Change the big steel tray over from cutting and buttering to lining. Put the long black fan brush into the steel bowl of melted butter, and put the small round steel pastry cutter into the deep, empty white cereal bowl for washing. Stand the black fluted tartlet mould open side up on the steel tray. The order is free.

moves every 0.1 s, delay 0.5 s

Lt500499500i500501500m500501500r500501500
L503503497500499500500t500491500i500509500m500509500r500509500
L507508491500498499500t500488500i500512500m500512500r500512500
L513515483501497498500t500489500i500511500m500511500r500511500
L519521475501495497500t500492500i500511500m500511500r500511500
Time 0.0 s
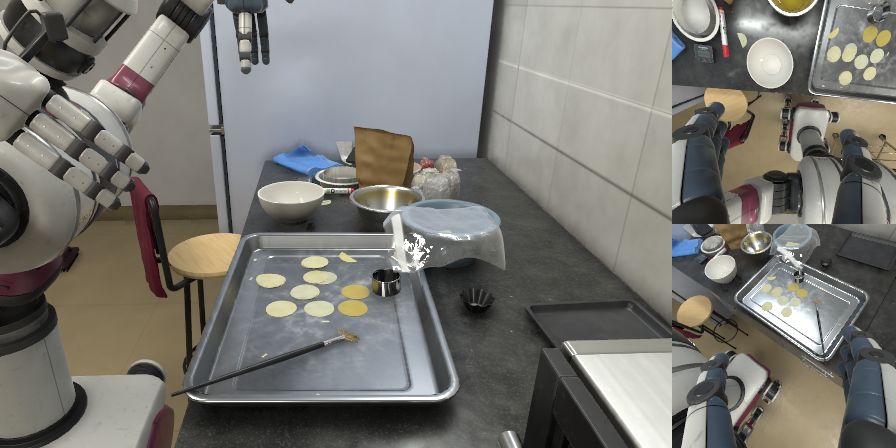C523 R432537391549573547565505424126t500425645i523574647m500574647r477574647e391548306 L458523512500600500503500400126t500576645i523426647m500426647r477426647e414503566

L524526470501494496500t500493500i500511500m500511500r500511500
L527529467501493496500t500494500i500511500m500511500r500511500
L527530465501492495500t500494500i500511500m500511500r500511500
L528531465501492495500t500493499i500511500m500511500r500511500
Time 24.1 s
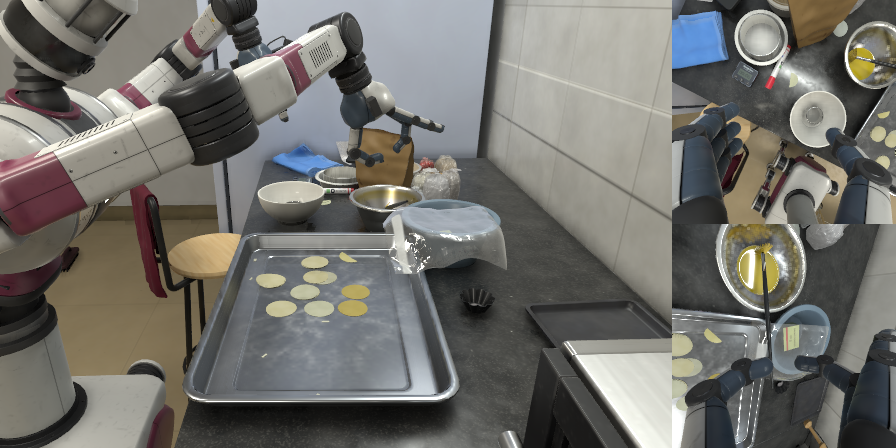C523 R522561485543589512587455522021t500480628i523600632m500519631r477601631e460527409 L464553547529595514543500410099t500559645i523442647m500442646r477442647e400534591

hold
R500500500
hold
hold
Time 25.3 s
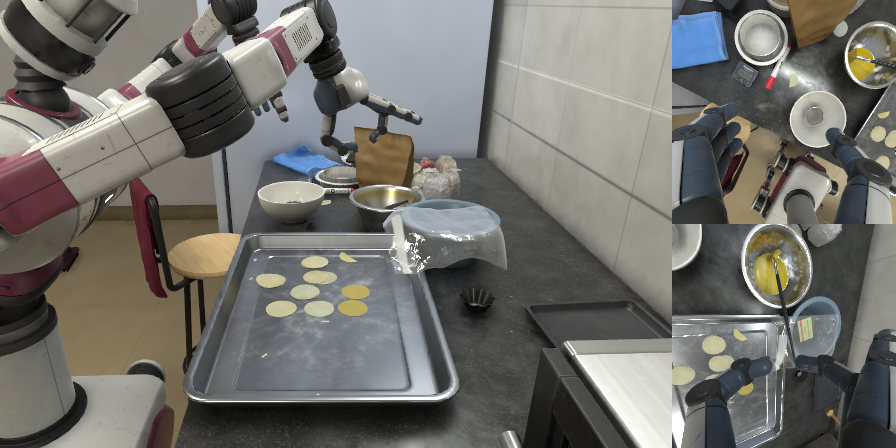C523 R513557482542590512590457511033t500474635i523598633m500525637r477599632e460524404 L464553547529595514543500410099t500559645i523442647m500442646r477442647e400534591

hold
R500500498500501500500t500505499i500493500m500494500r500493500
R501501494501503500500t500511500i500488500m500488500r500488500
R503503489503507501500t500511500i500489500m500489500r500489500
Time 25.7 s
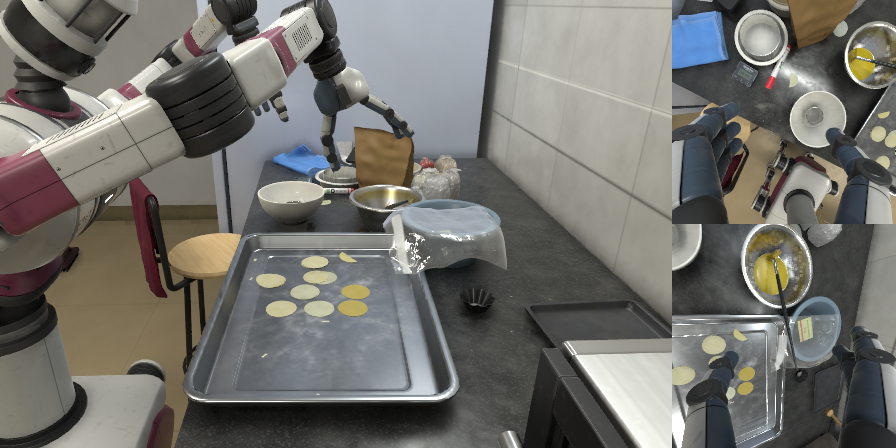C523 R513557482542590512590457511121t500429647i523577646m500568648r477576646e460524404 L464553547529595514543500410099t500559645i523442647m500442646r477442647e400534591

R506504482505511502500t500509499i500490499m500490499r500490499e505507485
R508505477506514502500t500507499i500489499m500489499r500490499
R508506474506516502500t500506500i500489500m500489500r500489500
R509507474506517503500t500506500i500488500m500488500r500488500
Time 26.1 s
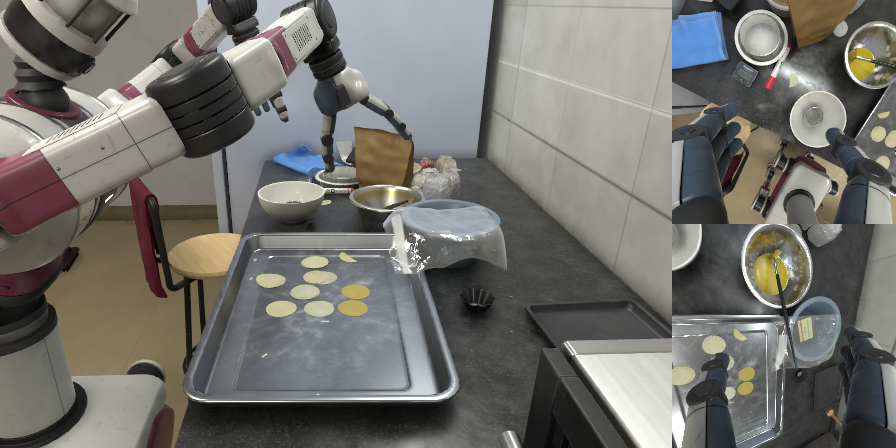C523 R513557482542590511590457510123t500428646i523569647m500569647r477570647e460524403 L464553547529595514543500410099t500559645i523442647m500442646r477442647e400534591

R510508474507517503500t500508500i500494500m500494500r500495500
R511509475507517503500t500509500i500495500m500495500r500495500
R512508475507517503500t500509499i500497500m500497500r500496500
R513508476506517503500t500501500i500499500m500499500r500499500
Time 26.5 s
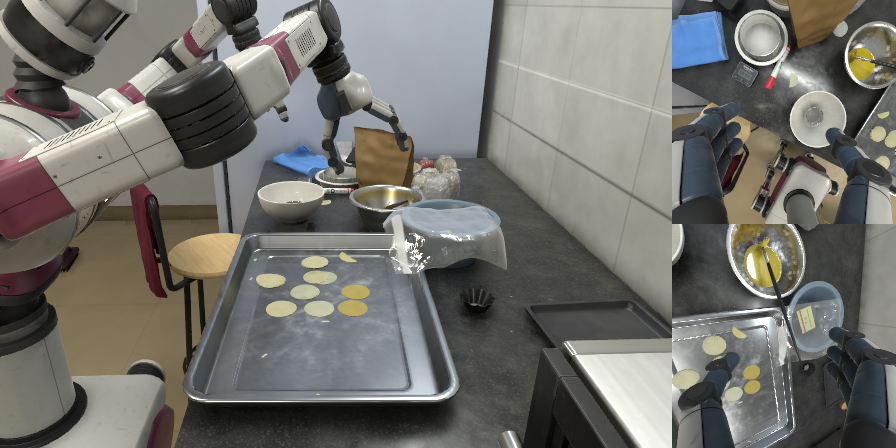C523 R515559474542590511591459492097t500440645i523555646m500554646r477555646e462527395 L464553547529595514543500410099t500559645i523442647m500442646r477442647e399534591

R514510477506517502500t500502500i500496500m500496500r500497500
R515511478507517502500t500504500i500498500m500499500r500498500
R515511478507517503500t500506500i500499500
R516510479507517503500t500504500i500499500m500499500r500498500
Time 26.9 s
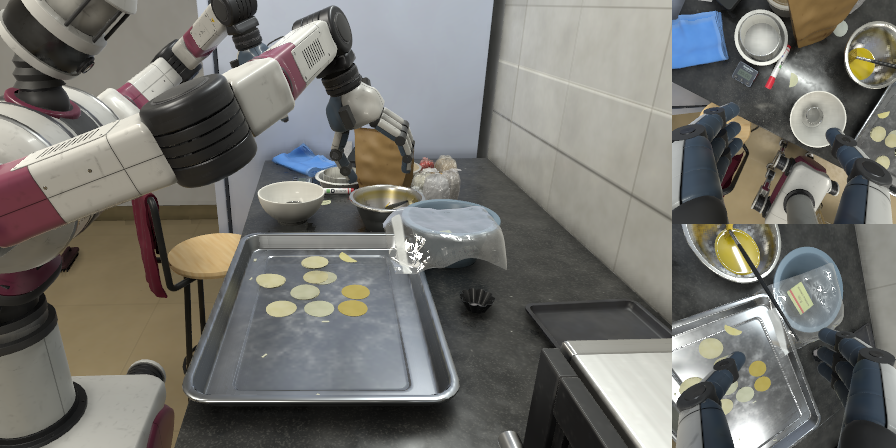C523 R519562463541591510587465466080t500447645i523546647m500546646r477547647e463530387 L464553547529595514543500410099t500559645i523442647m500442646r477442647e399534591

R517511480506517502500t500501500i500501500m500501500r500499500
R518512481506517502500t500501500i500499500m500499500r500499500
R519513482507517502500i500501500m500501500r500501500
R519514482507517502500
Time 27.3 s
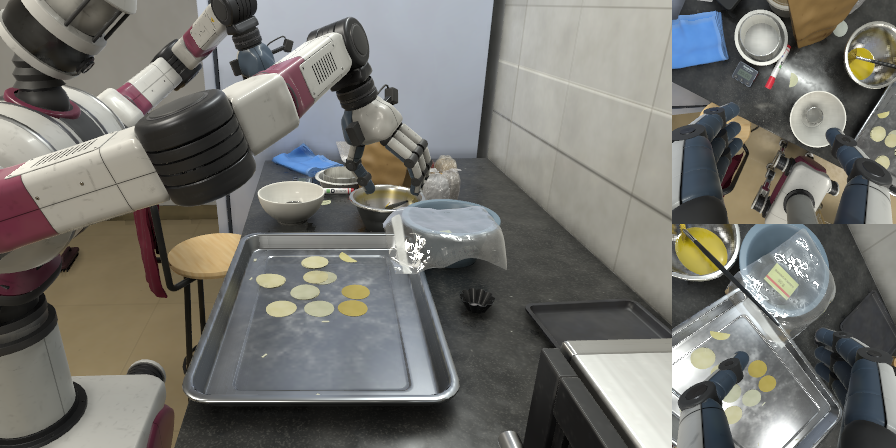C523 R525566454540591509577472442074t500451645i523543647m500543646r477544647e463533381 L464553547529595514543500410099t500559645i523442647m500442646r477442647e399534591

R520516481507517502500t500501500
R522517481507517502500
R522521481506516503500
R522524482505514502500
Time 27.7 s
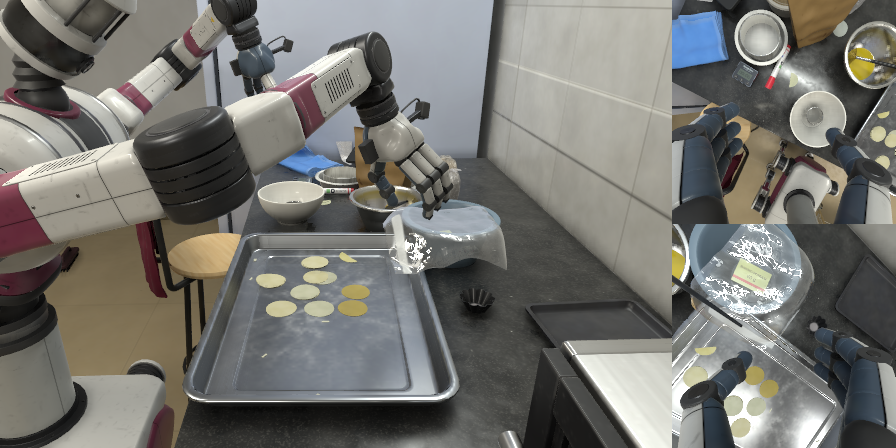C523 R532571445538592508561481423072t500453645i523543647m500543646r477543647e464536377 L464553547529595514543500410099t500559645i523442647m500442646r477442647e399534591

R520524484505512501500
R516520486504509501500
R510513490502506501500
R506508495501504500500
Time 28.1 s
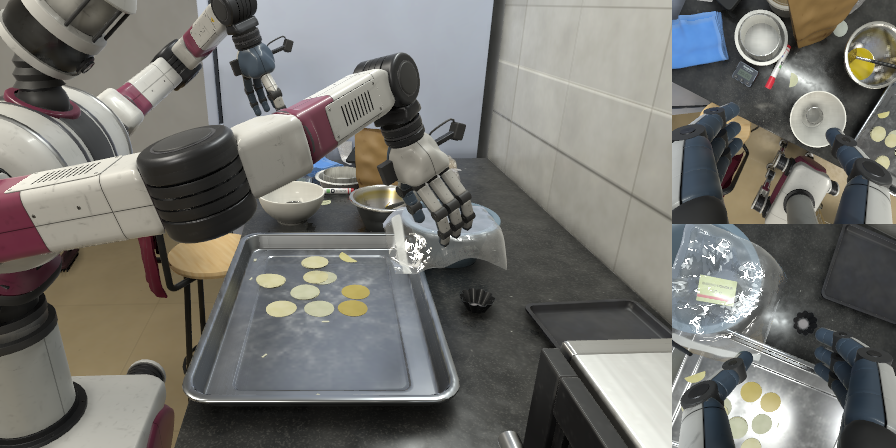C523 R541578437537592509540492409072t500454645i523544647m500544646r477544647e465541376 L464553547529595514543500410099t500559645i523442647m500442646r477442647e399533591

R504504498
R502503499
hold
hold
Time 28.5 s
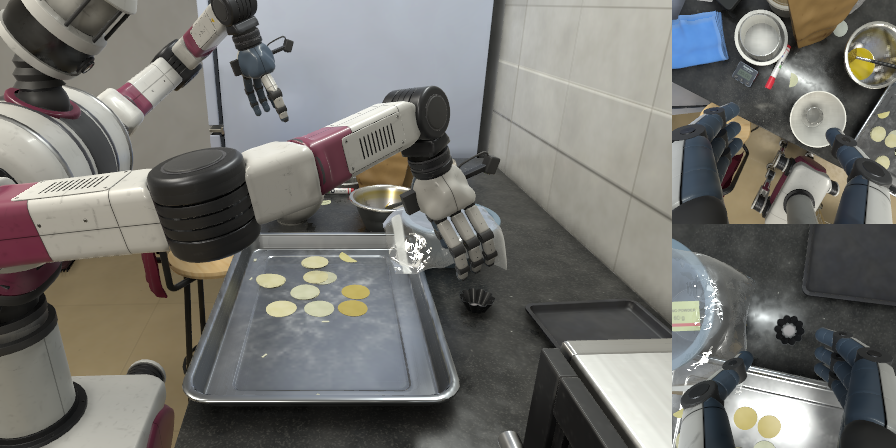C523 R548587431536593509526499403072t500454645i523544647m500544646r477544647e466546377 L464553547529595514543500410099t500559645i523442647m500442646r477442647e399534591

hold
R503507500
R506516501
R508524503501501500500
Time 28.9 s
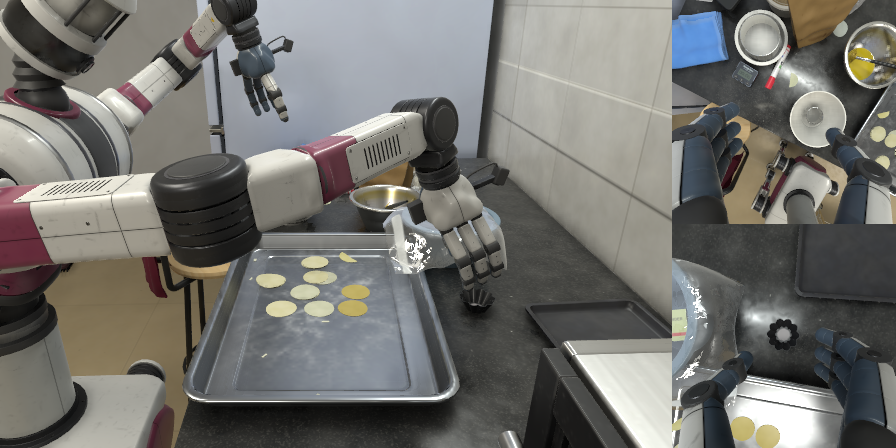C523 R550589430536593508523500403072t500454645i523544647m500544646r477544647e466546377 L464553547529595514543500410099t500559645i523442647m500442646r477442647e399533591

R510526503
R509524502
R508520501t500504500i500496500m500496500r500496500
R506516501t500512500i500488500m500488500r500488500
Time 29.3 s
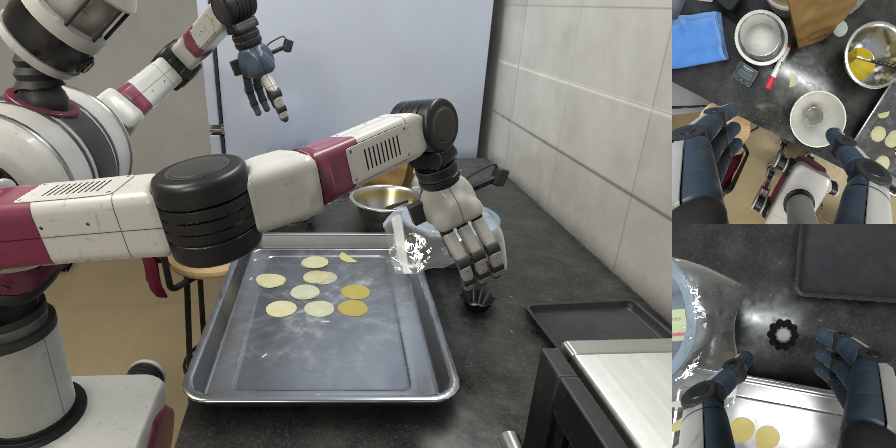C523 R550591430536593508523500403072t500454645i523544647m500544646r477544647e466548378 L464553547529595514543500410099t500559645i523442647m500442646r477442647e399533591

R504512501i500488500m500488500r500488500
R503507501t500507500i500494500m500494500r500494500
Rt500504499i500498500m500498500r500498500
Rt500507499i500496500m500496500r500496500
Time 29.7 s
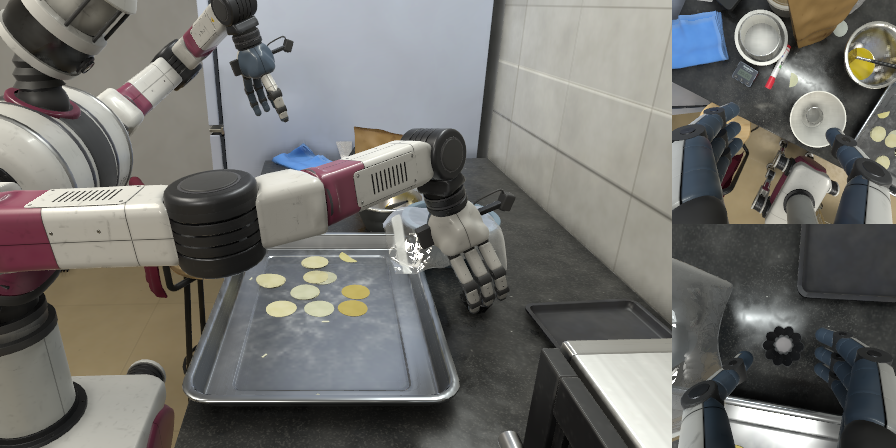C523 R554600431536593509522500403072t500454645i523544647m500544646r477544647e467552381 L464553547529595514543500410099t500559645i523442647m500442646r477442647e399534591

Rt500509498i500495499m500495499r500494499
Rm500495499
Rt500507499i500496499m500493499r500493499
Ri500497500m500492499r500494500
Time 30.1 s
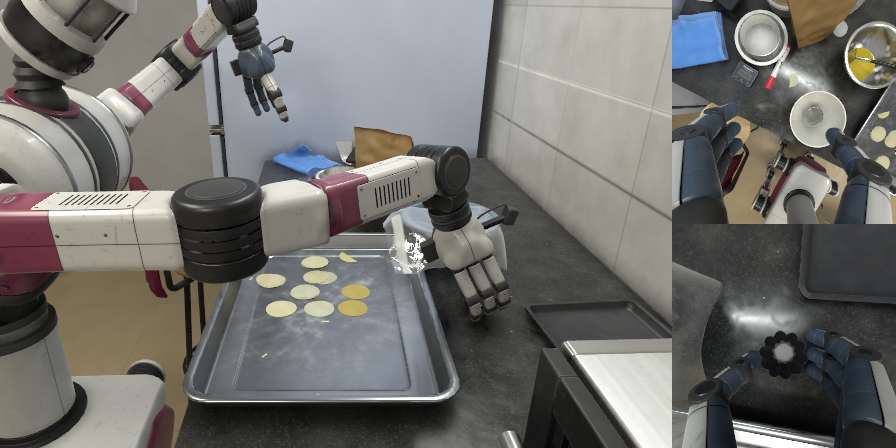C523 R556605431537593509522500403051t500464645i523533647m500533647r477534646e467554383 L464553547529595514543500410099t500559645i523442647m500442646r477442647e399533591

Rt500506499i500497500m500491499
Rt500507499i500497500m500491499
R498498500t500506499
R496492500t500505499i500499500m500494499r500499500
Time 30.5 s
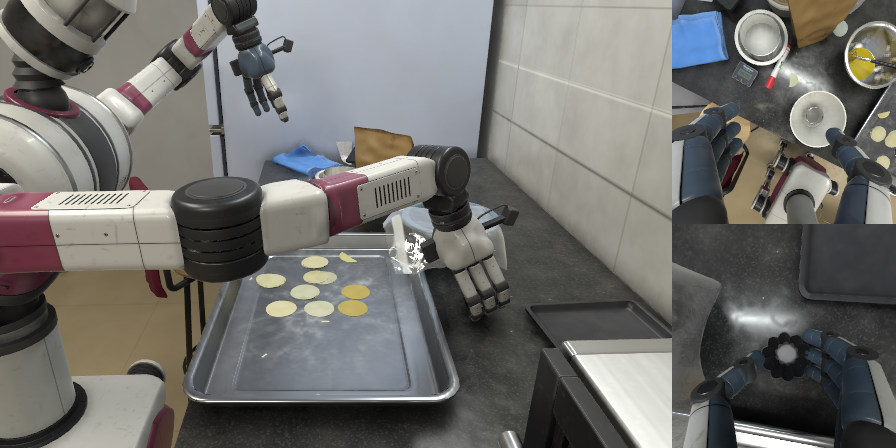C523 R556605431537593508522500403046t500469644i523529646m500532646r477532646e467554383 L464553547529595514543500410099t500559645i523442647m500442646r477442647e399534591

R494483498t500504499r500499500
R491476498t500502500i500501500m500495499r500501500e499491489
R490474497t500501500
R491478498t500501500m500496499
